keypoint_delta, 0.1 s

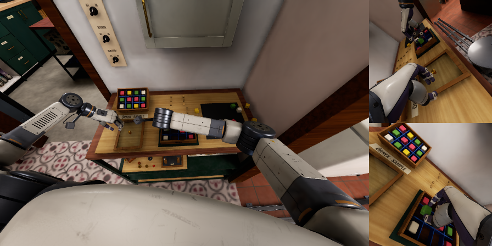R -101 555 378, 0 100 -1, -8 1 100, 12, tips 15 27 124, 15 65 125, 7 44 67, -10 41 60, -22 40 54. L -378 574 373, 0 100 0, -99 0 -12, 25, tips 14 -27 124, 24 -67 125, 7 -67 126, -10 -40 66, -21 -39 60. Base. Camera 643, 0 81 58, 100 0 0

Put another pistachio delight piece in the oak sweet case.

R497525499498501514501501491t501505499i501495499m500500500r500500500l500500500 L501499500495501499504501500t500500500i500499500m500500500r500500499l500500500
